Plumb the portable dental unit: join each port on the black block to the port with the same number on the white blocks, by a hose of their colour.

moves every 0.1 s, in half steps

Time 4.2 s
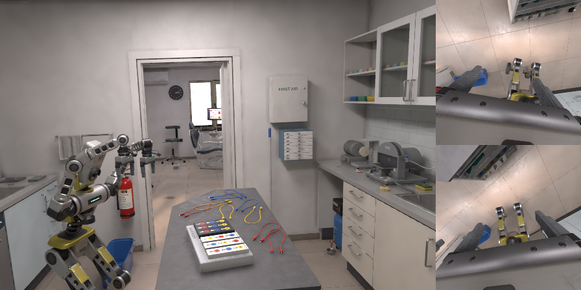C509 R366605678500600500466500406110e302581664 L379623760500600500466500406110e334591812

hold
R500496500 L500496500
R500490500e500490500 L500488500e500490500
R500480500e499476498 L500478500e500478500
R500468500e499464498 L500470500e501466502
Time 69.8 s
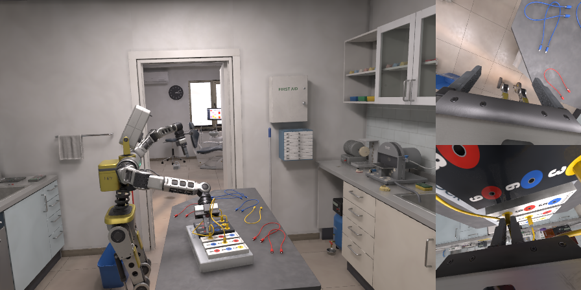C509 R486647574513571431599498517011e410591603 L441599796524597504525497403110e376566839

hold
hold
R497534499507500507500
R499520498503500505500
R499506498501500504500
R498496497499500503500
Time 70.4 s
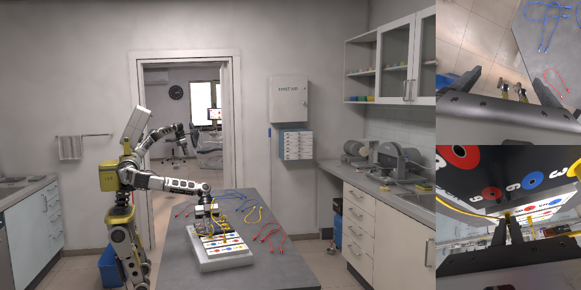C509 R486647574512571431599500517010e410591603 L442599796524597504525498403110e376566839

R498494497
hold
R499494498497500499500
hold
R499496498
R499508498503500501500
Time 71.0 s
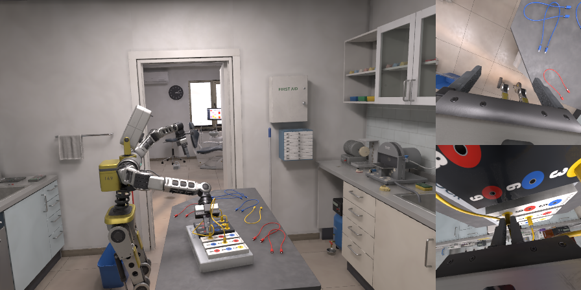C509 R486647574512572432598500518010e409591603 L442599796524597504525498403110e376566839

R499522498511502502500
R499536498517502503500
R499550498518500505500
R497552499516498506500
R497548499
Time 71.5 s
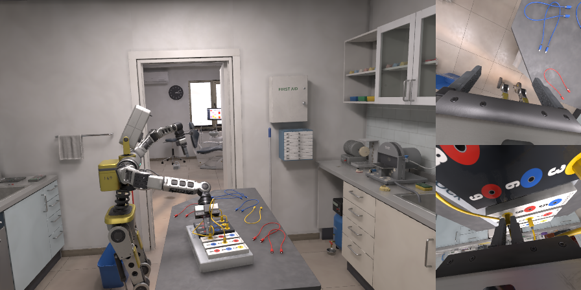C509 R486647574512576436599498517010e410591603 L441599796524597504525497403110e376566839

R497548499513500505500
hold
hold
R497532499507498507500e501496502
R498518501503498505500
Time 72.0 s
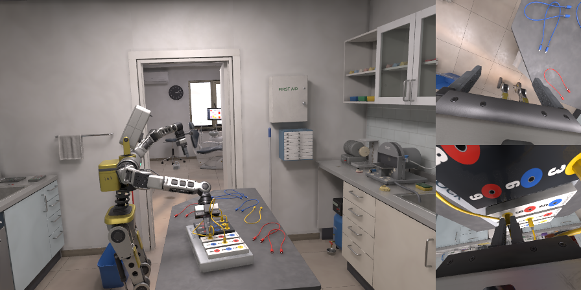C509 R486647574512576436598499517011e410591603 L441599796524597504525498403110e376566839

R498506501502500503500
R500496500498500501500
R500494500
hold
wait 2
R500494500497500499512
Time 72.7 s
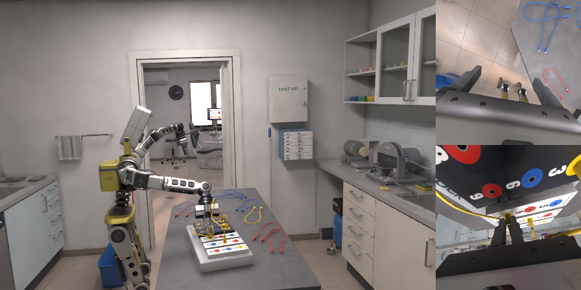C509 R486647574511576436598500518011e409590603 L442599796524597504525498403110e376566839

hold
hold
hold
R499500503
R497484514
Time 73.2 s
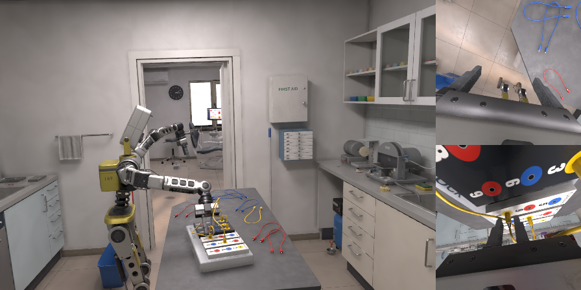C509 R486646574512575435598500518023e409590603 L442599796524597504525498403110e376566839

R493460526
R491432540501498502500
R487416552501494509500
R477428566497484521500
R468450574496472534500
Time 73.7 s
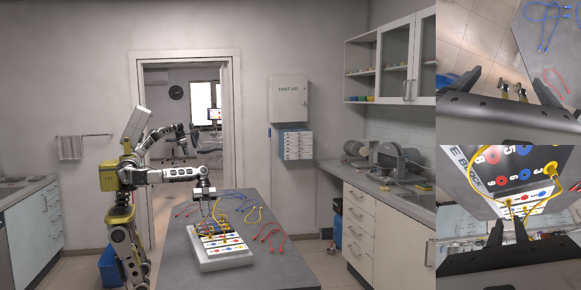C509 R482629586510576436597507524023e407586602 L442599796524597504525498403110e376566839

R464468575496466541500
R463480573497462543500e506476508
R462486572499462544500e509478510
R462490572500462546503
R463496573502460547500
